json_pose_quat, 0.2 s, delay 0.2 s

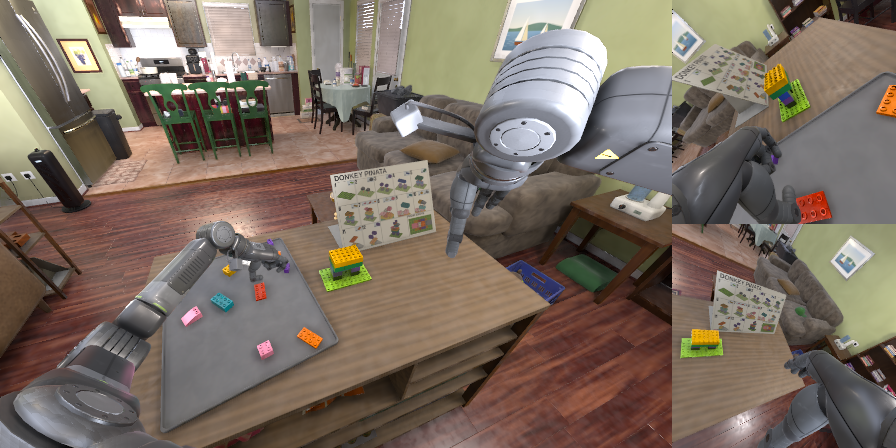R 437 7 427, 0 0 -100, 100 0 0, 96, tips 15 -12 123, 21 106 124, 4 106 125, -13 107 122, -28 104 102. L 468 455 69, 0 0 -100, -84 55 -1, 26, tips 16 -18 107, 17 -75 108, 6 -43 74, -10 -40 66, -21 -39 60. Base. Camera 72 40 661, 73 35 -59, 43 -90 0
{"right": {"position": [0.437, 0.007, 0.427], "rotation": [0.000, -0.707, -0.707, 0.001], "gripper": 0.096, "thumb": [0.015, -0.012, 0.123], "index": [0.021, 0.106, 0.124], "middle": [0.004, 0.106, 0.125], "ring": [-0.013, 0.107, 0.122], "little": [-0.028, 0.104, 0.102]}, "left": {"position": [0.468, 0.455, 0.069], "rotation": [0.001, -0.477, 0.879, -0.002], "gripper": 0.026, "thumb": [0.016, -0.018, 0.107], "index": [0.017, -0.075, 0.108], "middle": [0.006, -0.043, 0.074], "ring": [-0.010, -0.040, 0.066], "little": [-0.021, -0.039, 0.060]}, "base": [0.000, 0.000, 0.000]}

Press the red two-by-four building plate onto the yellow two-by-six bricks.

{"left": {"position": [0.443, 0.484, 0.039], "rotation": [0.001, -0.384, 0.923, 0.001], "middle": [0.006, -0.044, 0.075]}}
